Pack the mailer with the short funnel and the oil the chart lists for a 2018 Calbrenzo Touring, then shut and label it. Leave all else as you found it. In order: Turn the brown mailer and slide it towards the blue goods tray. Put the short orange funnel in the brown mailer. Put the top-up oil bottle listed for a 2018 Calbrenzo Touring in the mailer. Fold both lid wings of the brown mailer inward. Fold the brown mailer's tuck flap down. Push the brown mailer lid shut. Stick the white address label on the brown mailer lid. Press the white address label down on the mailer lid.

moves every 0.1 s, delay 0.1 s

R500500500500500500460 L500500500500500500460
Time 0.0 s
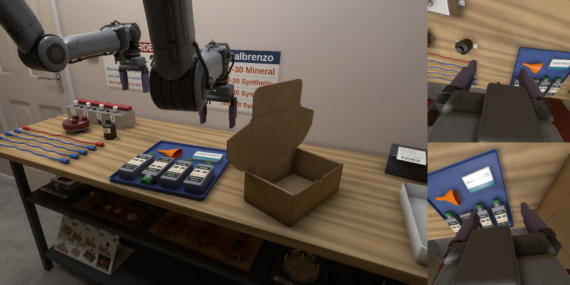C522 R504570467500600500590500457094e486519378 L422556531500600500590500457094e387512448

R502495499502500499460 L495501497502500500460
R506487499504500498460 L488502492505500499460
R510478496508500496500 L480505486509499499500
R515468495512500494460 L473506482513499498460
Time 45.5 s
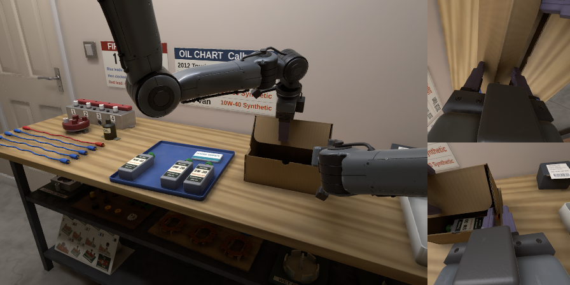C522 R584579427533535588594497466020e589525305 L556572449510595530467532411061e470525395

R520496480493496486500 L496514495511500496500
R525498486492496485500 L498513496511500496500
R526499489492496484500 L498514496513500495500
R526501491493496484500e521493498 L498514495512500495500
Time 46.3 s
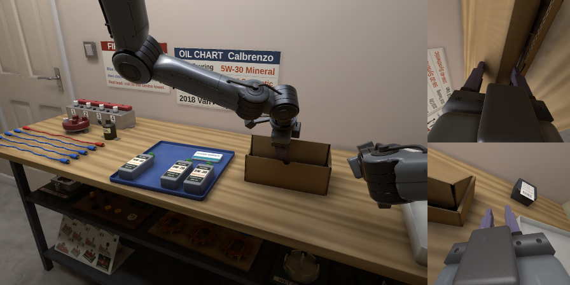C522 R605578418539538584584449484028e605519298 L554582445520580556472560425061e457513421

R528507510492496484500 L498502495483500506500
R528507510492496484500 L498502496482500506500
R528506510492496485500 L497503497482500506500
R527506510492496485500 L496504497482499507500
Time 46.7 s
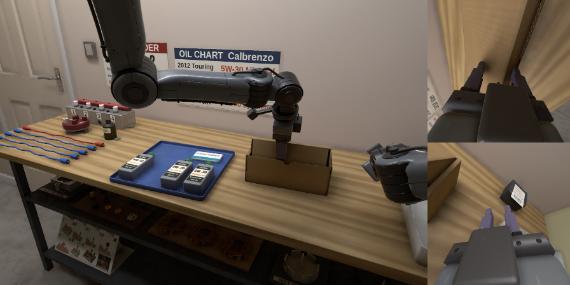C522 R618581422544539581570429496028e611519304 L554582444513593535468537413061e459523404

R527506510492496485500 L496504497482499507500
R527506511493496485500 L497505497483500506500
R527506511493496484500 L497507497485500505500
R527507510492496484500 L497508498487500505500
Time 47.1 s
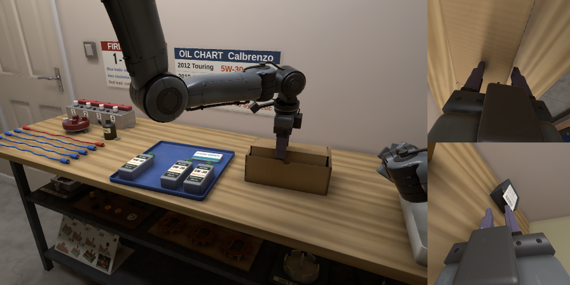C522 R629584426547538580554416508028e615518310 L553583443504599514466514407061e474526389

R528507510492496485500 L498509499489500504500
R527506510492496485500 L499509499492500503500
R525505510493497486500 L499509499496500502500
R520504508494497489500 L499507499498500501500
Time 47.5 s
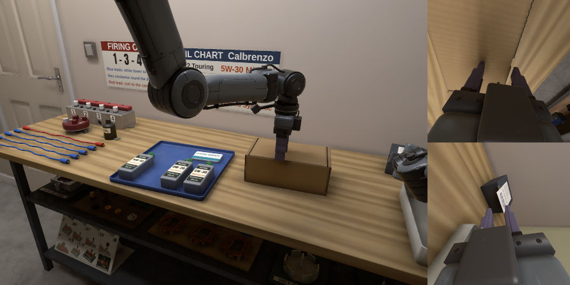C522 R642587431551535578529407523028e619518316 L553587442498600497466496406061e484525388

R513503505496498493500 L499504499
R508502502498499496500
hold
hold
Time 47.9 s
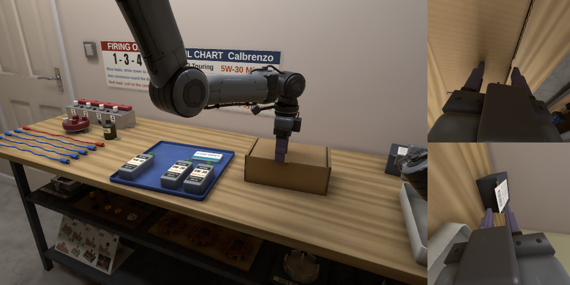C522 R648588433553534578519406528028e620518321 L553588442498600496466496406060e484524389

hold
hold
R505505509500501500500 L498489501
R511510519 L494476504500500500467
R512508523500501500500 L483475517503500499500
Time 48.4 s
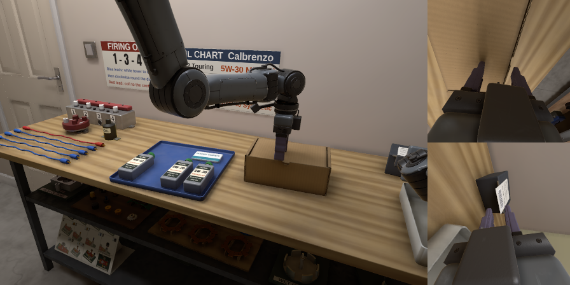C522 R649590435553534577519406528028e620518322 L552584442498600496466495406061e485525388

R512506519 L470482527506500498500
R510506516 L463488532507500498500
R509503514500501500472 L464491532507500497500
R506498509 L471493526506500498500
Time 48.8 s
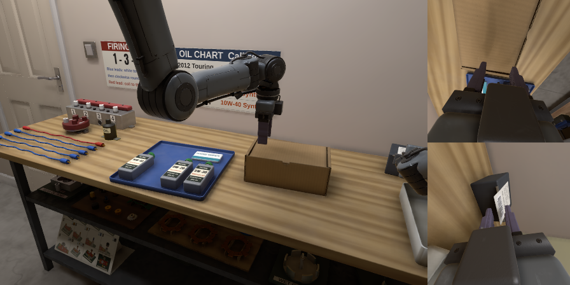C522 R655592444554534577519406528028e617520332 L539577454501600504466504406046e479526387

R502495503 L479496519505500499500
L490498509
hold
L500500500
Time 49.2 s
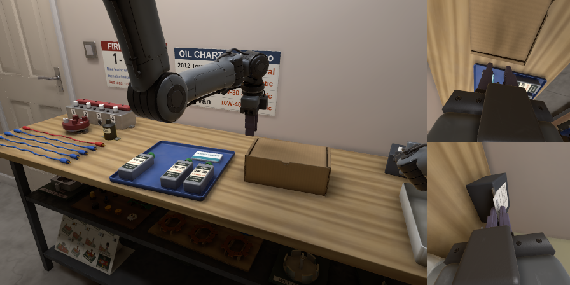C522 R656591445555534577520406528002e617520334 L532575461503599510466510407028e474527387

hold
hold
hold
R500489500
R499476500e518491487
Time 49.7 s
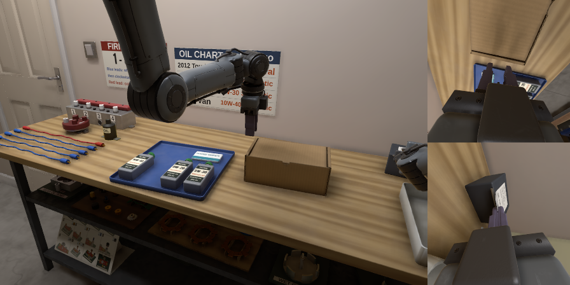C522 R656591445555533577519406527000e617520334 L532575461503599510466510407028e474527387

R499469498e521488484
R498466497e518488482
R492461496500499500500
R483460495
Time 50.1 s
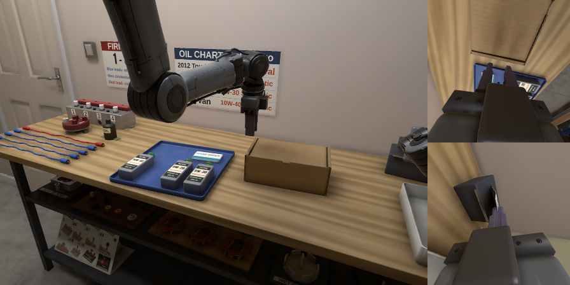C522 R655578445555534577520406528000e625515327 L532575461503599510466510407028e474527387

R469473496500498500500
R455489500500496500500
R448499501500496500500
R448501501501496500500
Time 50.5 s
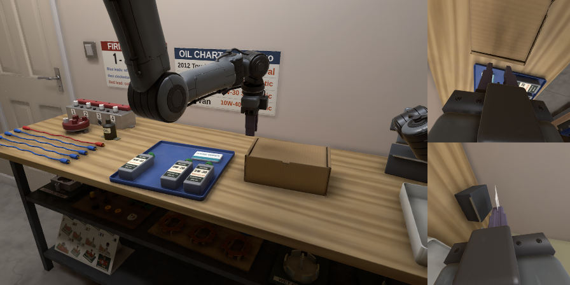C522 R642566443551535578519406529000e627514321 L532575461503599510466510407028e474527387

R448501501501496500500
R448501502500495500500
R449501502500495500500
R449501502500496500500
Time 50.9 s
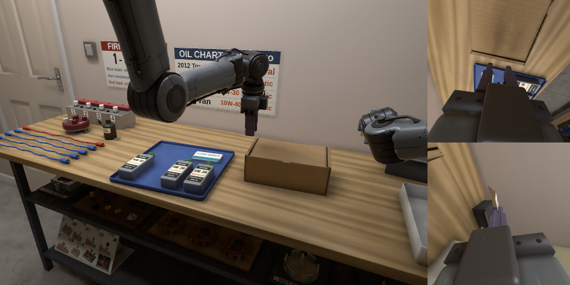C522 R622566444547534581517406530000e618519323 L532575461503599510466510407028e474527387

R448502501500496500500e476511508
R448501501500496500500e476509508
R449501502500496500500e474509508
R448502502500495500500
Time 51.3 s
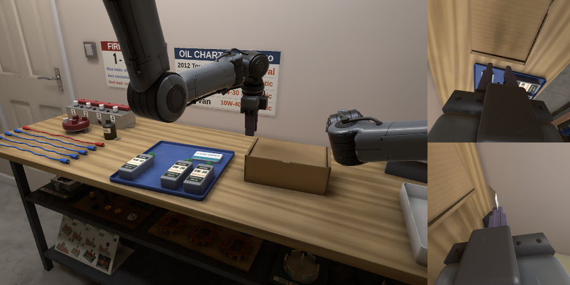C522 R596567445541535584515406531000e607524326 L532575461503599510466510407028e474527387

R448501501500496500500
R449501501500496500500 L500500500
R453501501500496500500
R460501500501496500500
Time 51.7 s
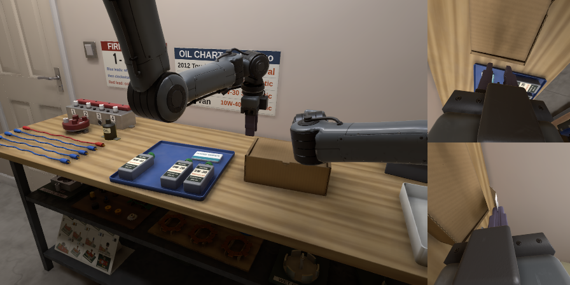C522 R573567446535535587513406532000e594528329 L532575461503599510466510407028e474527387

R472501500
R483500500500499500500
R493500500
hold
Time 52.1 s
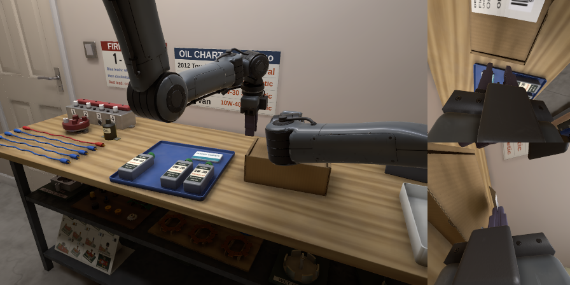C522 R561567446532534588512406532000e586529331 L532575461503599510466510407028e474527387

hold
hold
R500511501
R499521501
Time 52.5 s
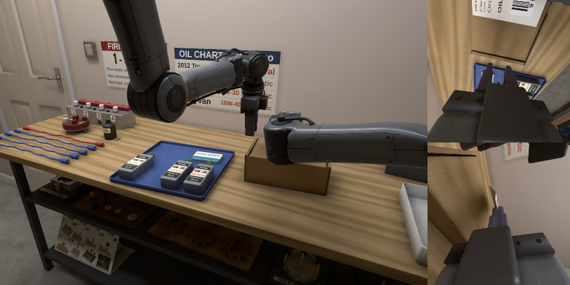C522 R560567446532534588512406532000e585529331 L532575461503599510466510407028e474527387

R498522498
R498520495
R497519494
R497517494
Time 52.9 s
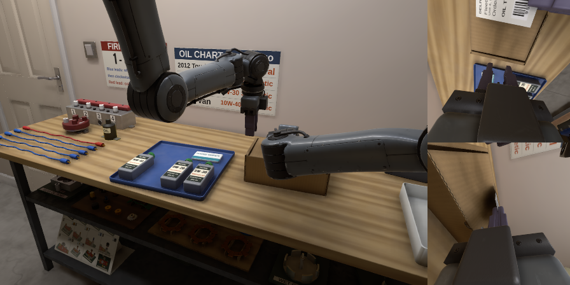C522 R559578445532534588512406532000e583529332 L532575461503599510466510407028e474527387

R498515495e496500502
R499514496500500500512e497500503
R500508498
hold
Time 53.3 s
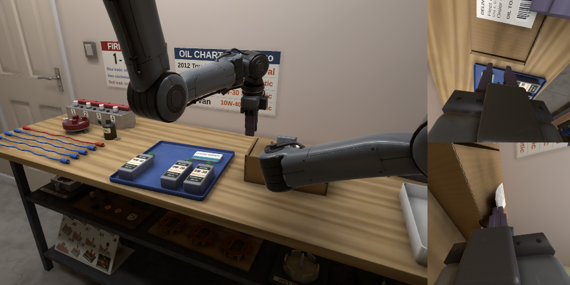C522 R558584443532534588512406532000e580529332 L532575461503599510466510407028e474527387

hold
hold
hold
R495497488
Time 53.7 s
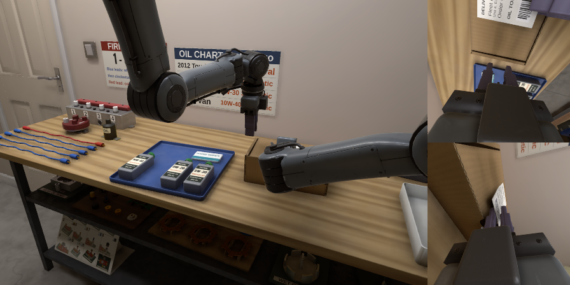C522 R558584443532534588512406532012e580529332 L532575461503599510466510407028e474527387

R493493476499500500538 L502500500
R502491468 L513502501499500500500
R516488467 L526503504497500501500
R529487471 L539505504497500501500
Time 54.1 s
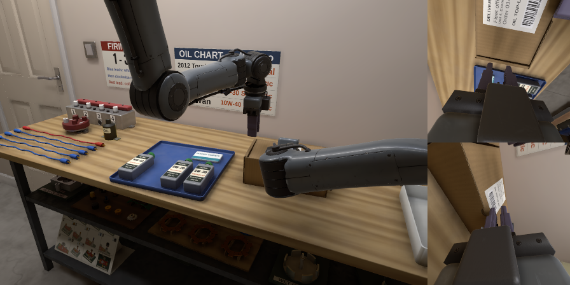C522 R558581432532535588512406533015e583529325 L535576461503600509466509406028e475526389

R537489476 L545509500497500501500
R541489477e541489480 L545514494
R542489477 L542516490499500500500
R541489477 L532515489
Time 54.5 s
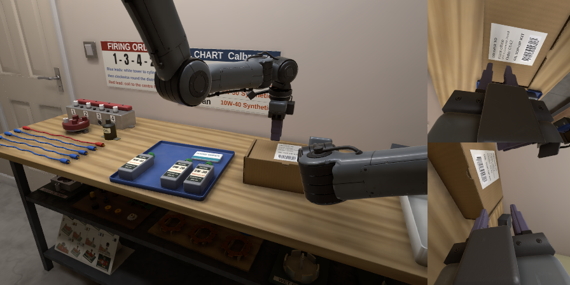C522 R574576421532535588512406533050e599525314 L554581460501600505466505406028e486521398

R540489478 L524512491
R538489479 L512514495
R536490481 L504514499
R527493485 L500503500
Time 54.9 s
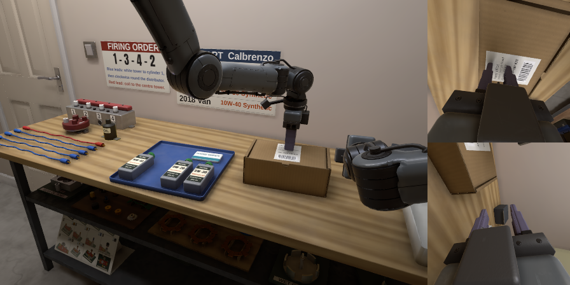C522 R591571411532535588512406533050e615517304 L563587457501600504466504406028e491518402

R518495490 L498493497
R508498495 L493491483
L489494471
L491502476
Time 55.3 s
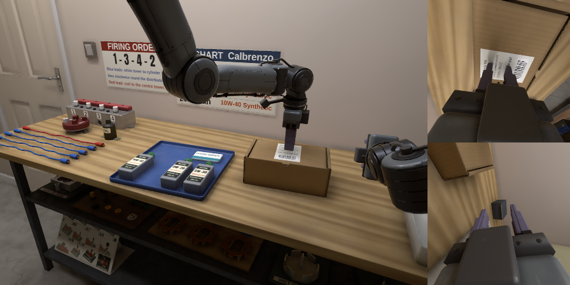C522 R598569407532535588512406533050e623511301 L561585452501600505466505406028e489520399

L496508490
L500510499
L500510500
L500506500
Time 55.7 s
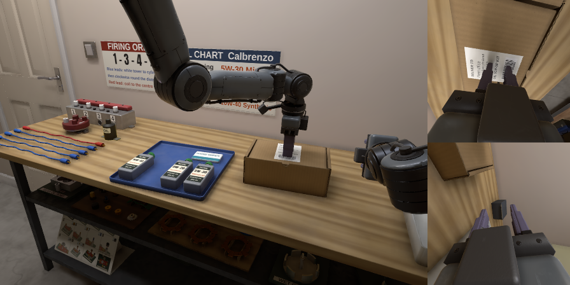C522 R598569407532535588512406533050e623511301 L560588448501600505466505406028e486523395

hold
hold
L499492499
L497480499500500500532
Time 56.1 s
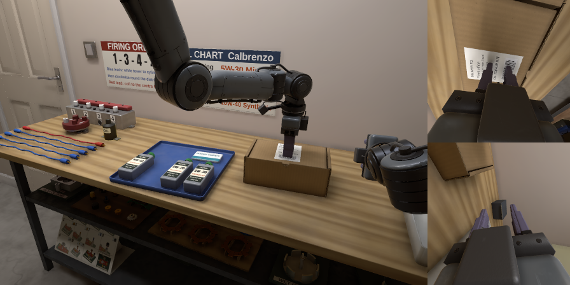C522 R598569407532535588512406533050e623511301 L560588448501600504466504406028e486522395

L488470503501499499500
L477469507502497499500
L465478509503496499500
L458487510504494499500
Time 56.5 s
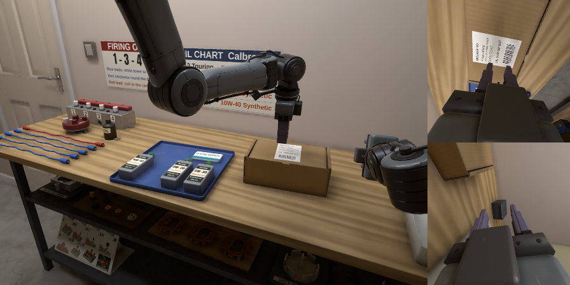C522 R598569407532535588512406533050e623511301 L554577449502600506468506406028e483524390

L454492511504494499500
L455492512504494498500
L458492511504495498500
L460493510503495498500
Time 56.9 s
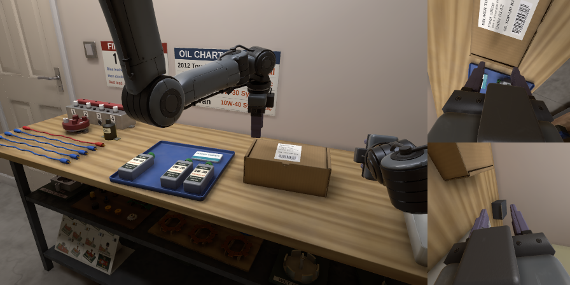C522 R598569407532535588512406533050e623511301 L533571455505599513477514404060e473528383

L469494508502496499500
L479496505502497500500
L490498503
hold
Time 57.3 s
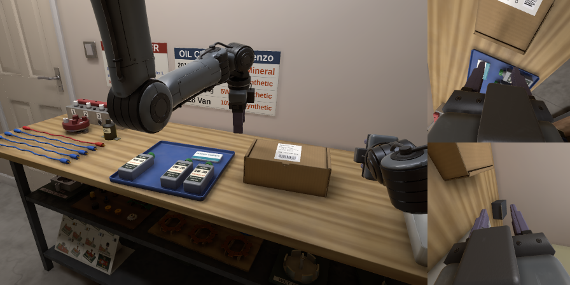C522 R598569407532535588512406533050e623511301 L522569458506599516482517403060e467529377

hold
hold
hold
hold
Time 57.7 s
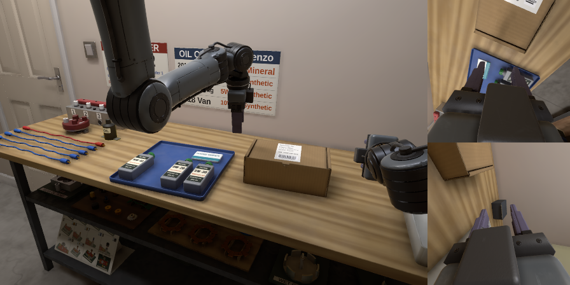C522 R598569407532535588512406533050e623511301 L521569458505598516483517403060e467529377

L500500500
hold
hold
hold
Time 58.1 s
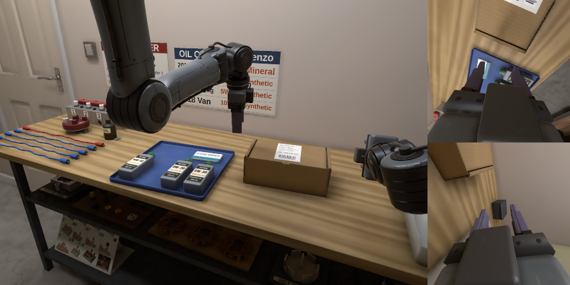C522 R598569407532535588512406533050e623511301 L521569458505598516483517403060e467529377

hold
hold
hold
hold
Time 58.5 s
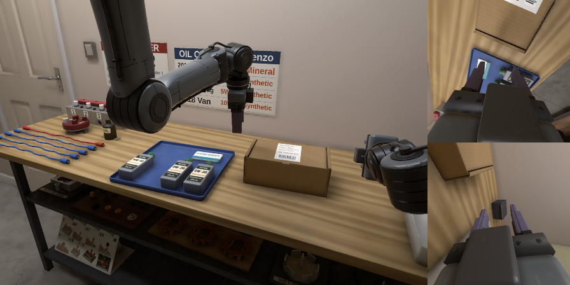C522 R598569407532535588512406533050e623511301 L521569458505598516483517403060e467529377

done
